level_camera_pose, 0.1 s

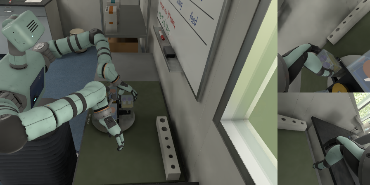R -67 601 470, 0 100 0, 63 0 -78, 60, tips 12 3 105, 17 75 105, 3 75 105. L -36 651 779, 1 100 0, -99 1 -10, 59, tips 12 -4 104, 18 -76 105, 3 -76 105. Base. Camera 801, 2 61 79, 100 -4 0
R483650368500600500563500422060t500500500i500500500m500500500 L491663445501600500401501490059t500500500i500500500m500500500 B500500500

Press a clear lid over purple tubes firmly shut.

R484650368500600500563500422060 L491666445500600500401500490045t502472496i500518499m500511499
